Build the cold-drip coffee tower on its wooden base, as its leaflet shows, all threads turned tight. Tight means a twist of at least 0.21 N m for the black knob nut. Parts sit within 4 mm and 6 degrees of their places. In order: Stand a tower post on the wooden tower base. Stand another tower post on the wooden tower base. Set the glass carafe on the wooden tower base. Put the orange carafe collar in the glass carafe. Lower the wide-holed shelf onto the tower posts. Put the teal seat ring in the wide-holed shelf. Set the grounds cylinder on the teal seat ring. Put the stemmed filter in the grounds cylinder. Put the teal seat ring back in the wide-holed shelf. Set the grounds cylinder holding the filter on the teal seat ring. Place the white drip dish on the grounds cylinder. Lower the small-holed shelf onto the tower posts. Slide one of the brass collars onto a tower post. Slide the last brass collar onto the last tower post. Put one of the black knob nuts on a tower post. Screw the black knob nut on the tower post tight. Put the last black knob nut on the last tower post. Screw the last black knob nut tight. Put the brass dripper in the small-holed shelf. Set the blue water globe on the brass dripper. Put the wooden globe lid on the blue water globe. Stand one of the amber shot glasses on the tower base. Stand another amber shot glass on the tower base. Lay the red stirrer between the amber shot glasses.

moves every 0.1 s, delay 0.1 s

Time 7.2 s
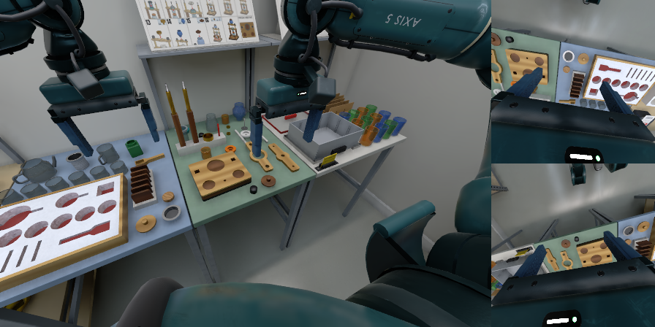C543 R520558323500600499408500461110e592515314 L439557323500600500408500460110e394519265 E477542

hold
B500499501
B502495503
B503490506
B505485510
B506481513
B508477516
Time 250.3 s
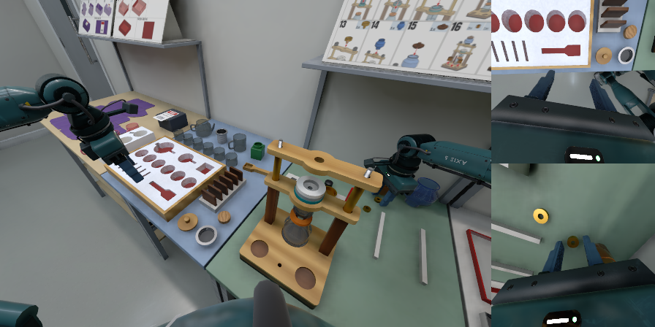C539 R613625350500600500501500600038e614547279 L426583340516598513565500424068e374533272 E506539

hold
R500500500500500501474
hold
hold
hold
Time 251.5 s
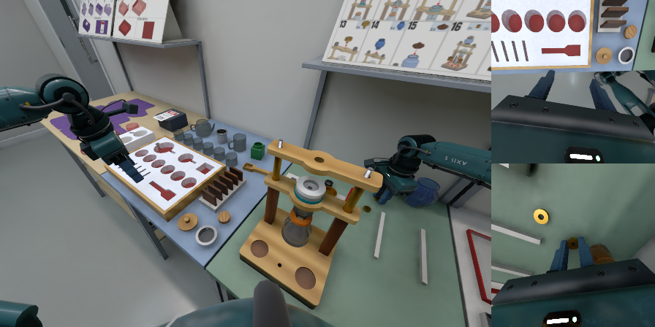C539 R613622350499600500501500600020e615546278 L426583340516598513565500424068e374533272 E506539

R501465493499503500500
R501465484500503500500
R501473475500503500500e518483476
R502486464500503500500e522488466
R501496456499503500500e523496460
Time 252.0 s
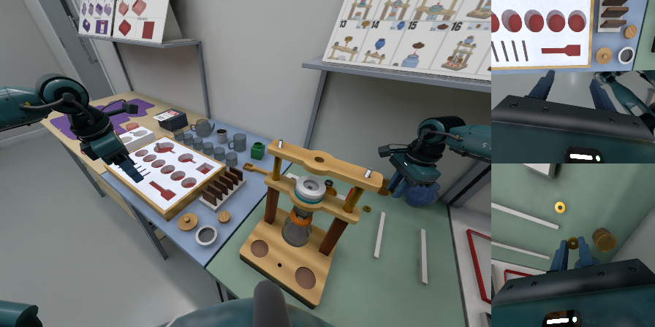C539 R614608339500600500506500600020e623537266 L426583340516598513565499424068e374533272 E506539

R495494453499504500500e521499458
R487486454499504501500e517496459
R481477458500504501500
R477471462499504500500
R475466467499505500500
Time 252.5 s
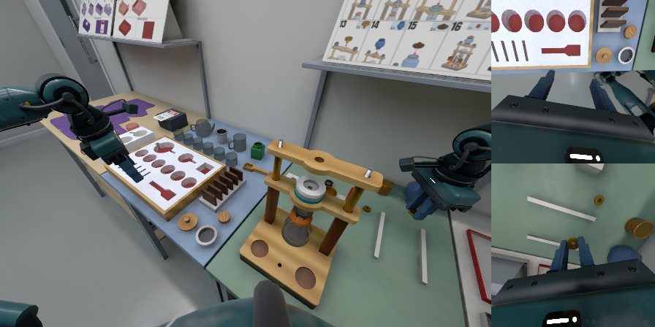C539 R605597314501600500514500599020e632536246 L426582340516598513565500424068e374533272 E506539

R473463470499505501500
R472462472499505501500
R472462475499505500500
R470461478499505500500
R468460479499505501500
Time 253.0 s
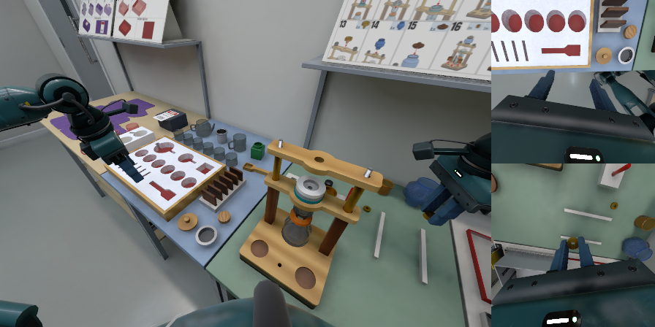C539 R590576300501600500523500597020e633533240 L426582340516598513565500424068e374533272 E506539

R466460482499505501500
R465461487499505500500e493477516
R462462492499505500500e488470522
R460462498500505501500
R459465505500505501500
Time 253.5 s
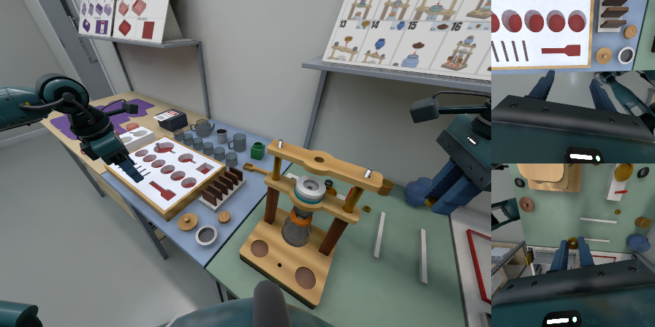C539 R573558295501600500531500595020e628521249 L426582340516598513565500424068e374533272 E506539

R458468511500506501500
R459472514499506500500
R463477515500505500500e472473526
R471486512500503501500e477480519
R479494509500502501500
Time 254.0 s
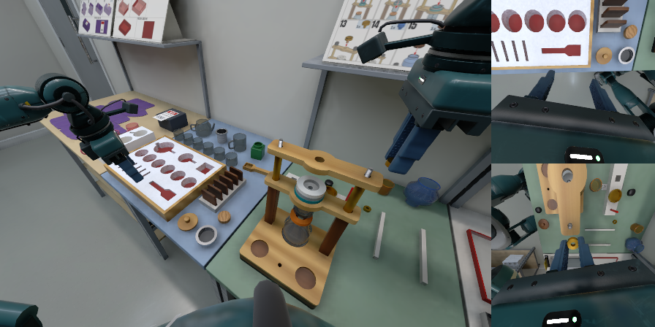C539 R552544302500600499540501592020e615506264 L426582340516598513565500424068e374533272 E506539

R488502505
R495507502501501500500
R499507500
hold
hold
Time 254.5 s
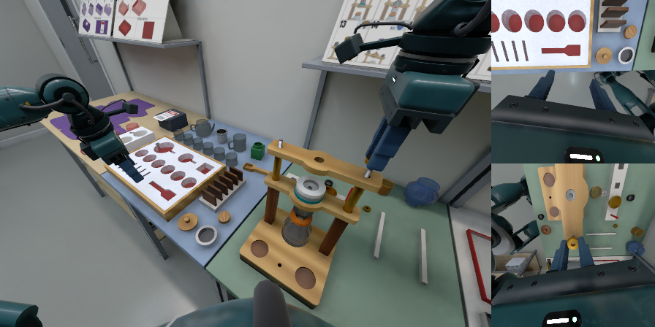C539 R550546303500600500541500591020e613506266 L426582340516598513565500424068e374533272 E506539

R501500501
hold
R500500500
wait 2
R500500500
R501502500
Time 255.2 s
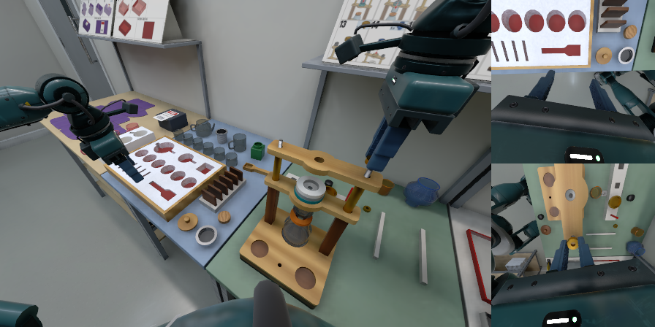C539 R550546303500600500541500591020e613506266 L426583340516598513565500424068e374533272 E506539

R501505499499500501500
R501505499
R501503499
R500502500
R500503500
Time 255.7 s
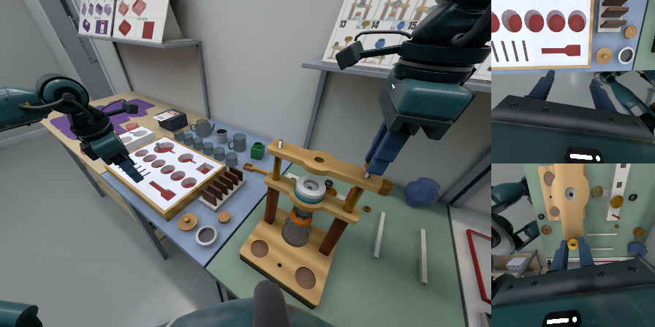C539 R550548303499600499541501591020e614507266 L426582340516598513565500424068e374533272 E506539

R500504500
R500505500
R500505500
R500505500
R500505500
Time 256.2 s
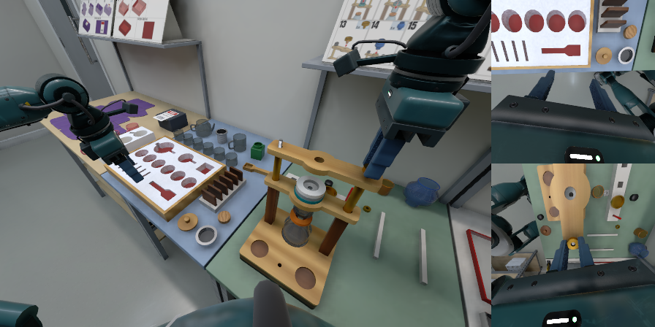C539 R550551303499600499541501591020e614508267 L426583340516598513565500424068e374533272 E506539

R500504500
R500504499
R500505499
R500504500
R500500500
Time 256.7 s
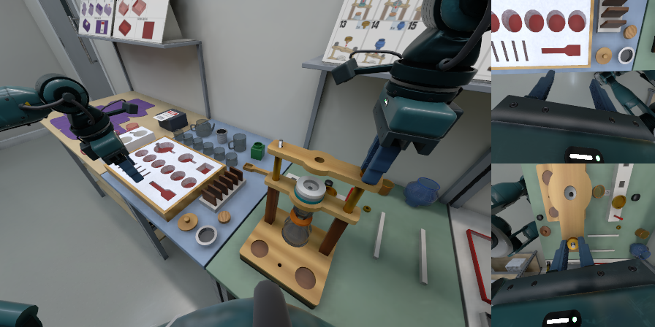C539 R550552303500600499541501591020e614509267 L426583340516598513565500424068e374533272 E506539

hold
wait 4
R500500500500500500512
hold
hold
hold
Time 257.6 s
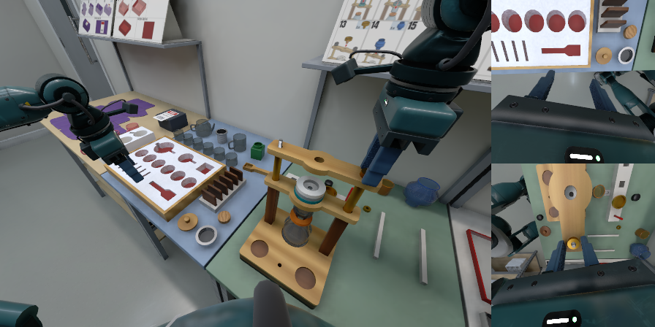C539 R550552303499600499541501591032e614509267 L426583340516598513565500424068e374533272 E506539

hold
R500496500
R501490500
R502483502
R503478505
R508482514
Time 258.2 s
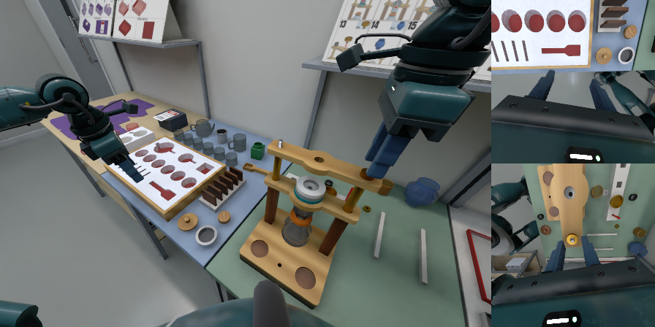C539 R551546304499600499541501591032e613507266 L426582340516598513565500424068e374533272 E506539

R515494524
R522510529
R526523528500500499506
R529533522e511517497
R529540515e515519492
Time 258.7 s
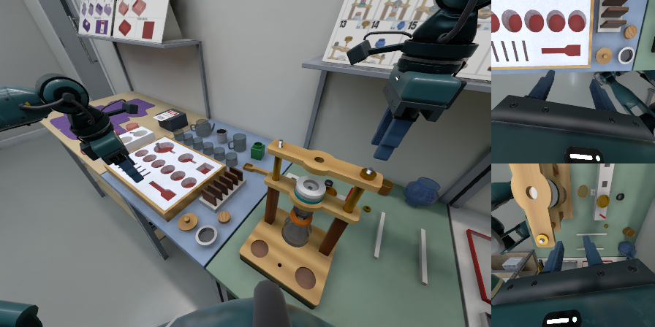C539 R564554317500600499541501591038e616513267 L426582340516598513565500424068e374533272 E506539

R529544508501500500500
R528546503
R528546502
R527546504
R527545507
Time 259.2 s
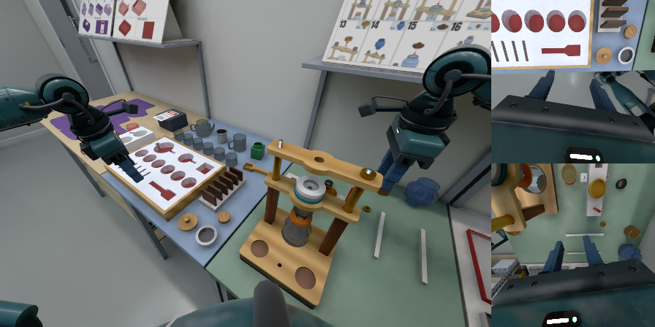C539 R577577320499600499541501591038e624526262 L426582340516598513565500424068e374533272 E506539

R527544511e506515495
R527543516501500499500
R525542521
R524540525
R523538529
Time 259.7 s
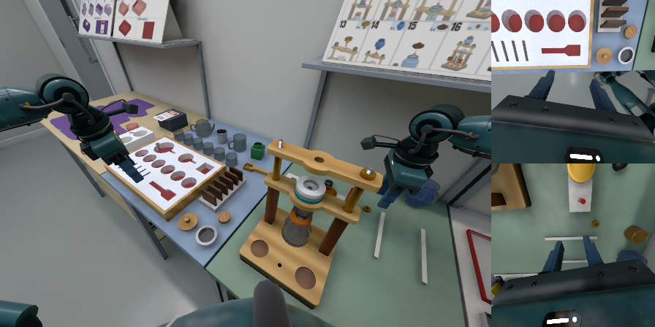C539 R591600329500600500541500591038e625534263 L426583340516598513565500424068e374533272 E506539

R520536529
R516535525
R510529517
R505520509
R501510504
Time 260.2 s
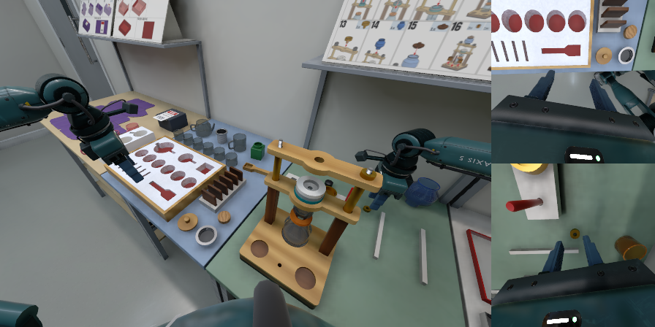C539 R599617340500600500542500591038e620541272 L426583340516598513565500424068e374533272 E506539

R500504501
hold
R500501500
hold
hold
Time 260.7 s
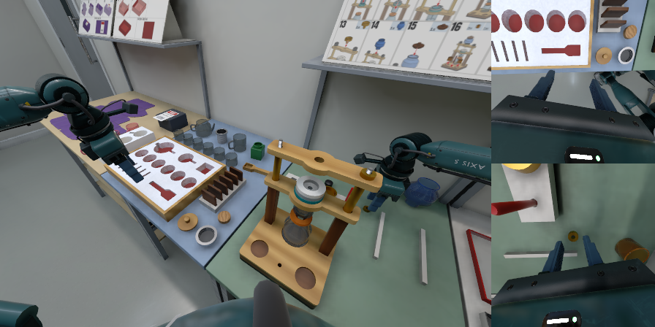C539 R599618340500600500542500591038e620541272 L426583340516598513565500424068e374533272 E506539

hold
R499503500
R499507501499500500500
R500512501e495502505
R500515500
R500512500
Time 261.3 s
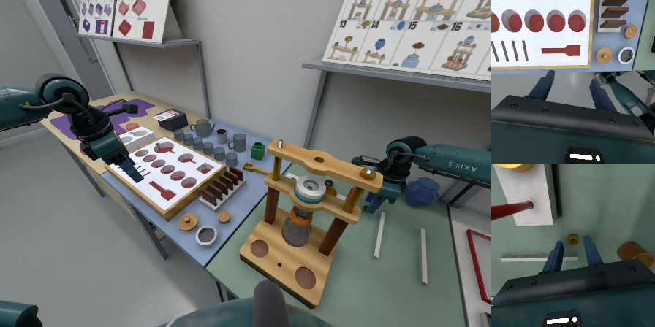C539 R599623340500600499542501591038e619542273 L426582340516598513565500424068e374533272 E506539

R500508500
R500504500
hold
hold
R500500500500500500473
hold
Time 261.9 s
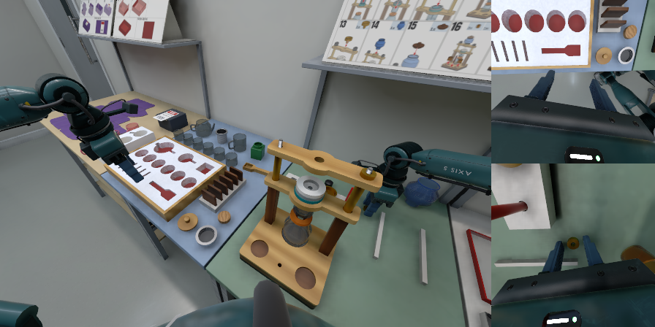C539 R599625340500600499542501591034e619544274 L426582340516598513565500424068e374533272 E506539

hold
hold
hold
hold
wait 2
R500494500
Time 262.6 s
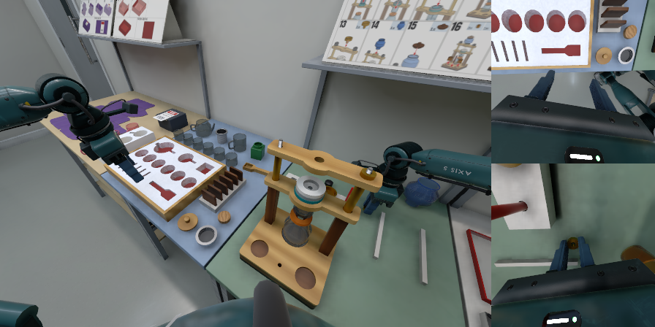C539 R599625340500600499542501591020e619544274 L426582340516598513565500424068e374533272 E506539

R499486499
R496474496
R493465491
R488458485
R482457479
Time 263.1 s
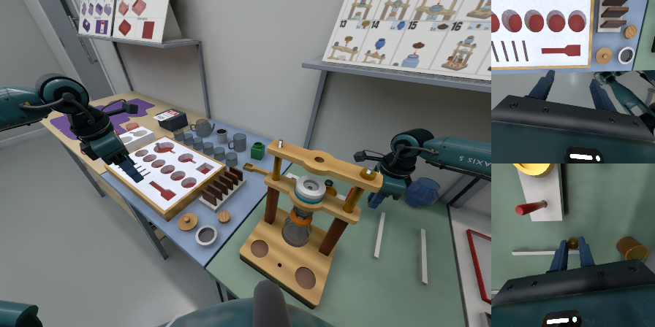C539 R596610337500600500541500591020e622538269 L426582340516598513565500424068e374533272 E506539

R479458475
R477459473e506483486
R474459475e503483490
R472459478e500485495
R470458483e497482499
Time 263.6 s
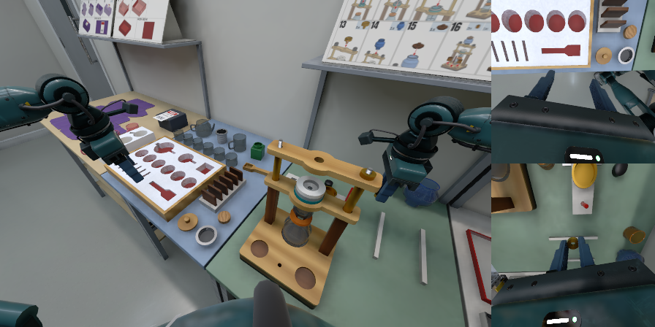C539 R581586323501600500541500591020e625529262 L426583340516598513565500424068e374533272 E506539

R469457488
R468457494
R467457499
R467457505500500501500
R466458508
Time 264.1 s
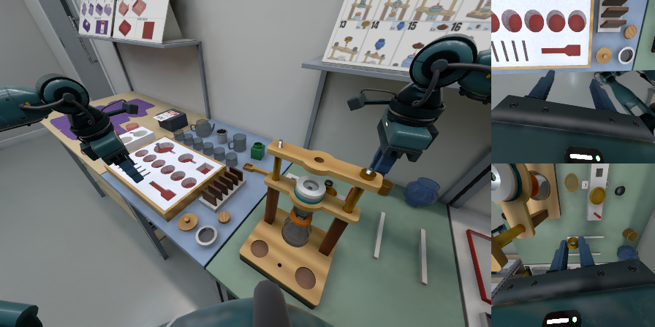C539 R564562322500600499541500591020e618518269 L426583340516598513565500424068e374533272 E506539

R465460509e473475519
R463462508
R461463507
R459465505
R456468503
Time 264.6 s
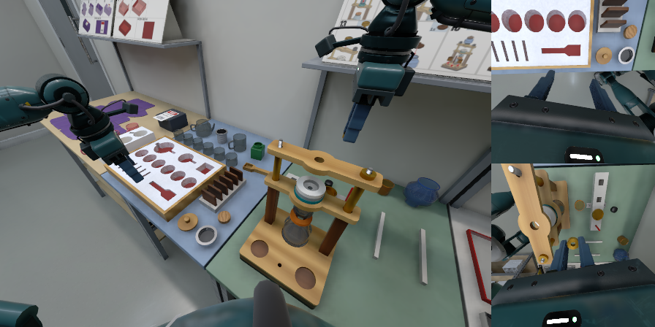C539 R546544325500600499541501591020e601506279 L426583340516598513565500424068e374533272 E506539

R455472500
R454479499e463482510
R454487498
R462501498
R473515498
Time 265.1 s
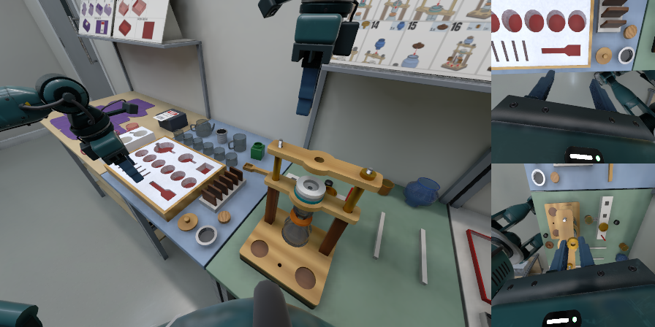C539 R522535325500600499541500591020e582498285 L426583340516598513565500424068e374533272 E506539

R485523499
R493523500
R497518500
R499513500
R500507500
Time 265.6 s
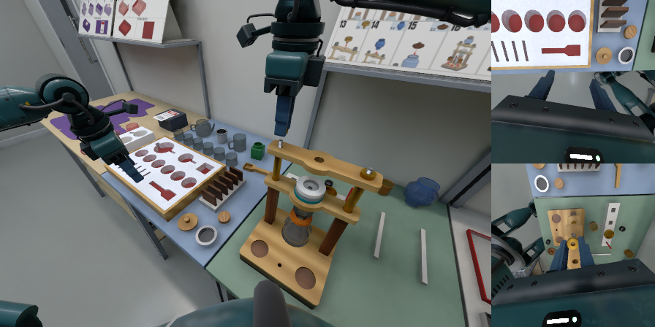C539 R518545325500600499541501591020e581502288 L426582340516598513565500424068e374533272 E506539

R501503500
hold
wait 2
R500501500
R500504501
R501506501
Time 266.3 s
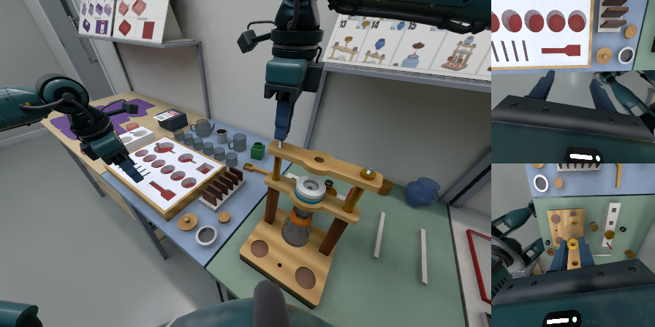C539 R518546325500600500541500591020e582502288 L426583340516598513565500424068e374533272 E506539

R501504501499500500500
R501502501
R500502500
R500504500
R500505500
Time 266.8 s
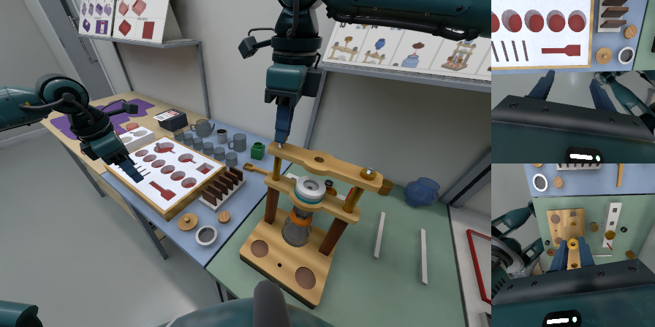C539 R518548325500600499541501591020e582503289 L426583340516598513565500424068e374533272 E506539

R500505500
R500504500
R500504500
R500504500
R500505500
